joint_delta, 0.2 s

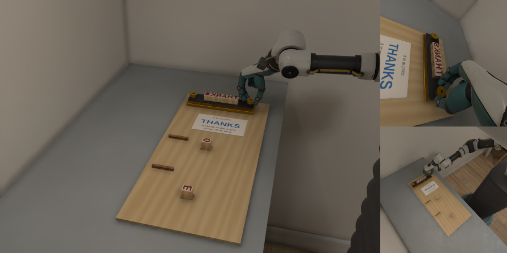R joints -4 50 93 27 -57 40, 428 -546 48, 0 0 -100, 86 -50 0, 22, tips 15 27 124, 24 65 125, 6 64 125, -10 40 66, -21 39 59. Torso joints 398. Base. Camera 335 596 654, 20 -82 -53, -97 -25 1

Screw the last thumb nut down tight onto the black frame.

R533452494404423606498t500504499m500499500r500500499l500500499 B500500500
